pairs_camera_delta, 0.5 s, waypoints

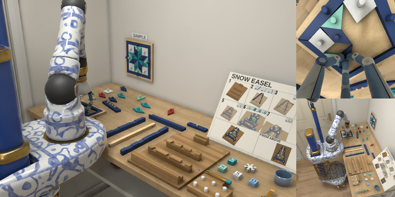R -317 54 1649, 1 92 38, 40 -35 85, 9, tips 0 -13 146, 11 5 146, -10 5 146. Base. Camera 696, 0 -93 -37

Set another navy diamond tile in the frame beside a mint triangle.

position x=+1 y=-9 z=-3 rotation rx=+0.0 ry=+0.2 rz=-0.5 grip=+17 thumb thumb_x=+0 thumb_y=-9 thumb_z=+0 index index_x=+8 index_y=+5 index_z=+0 middle middle_x=-9 middle_y=+5 middle_z=+0
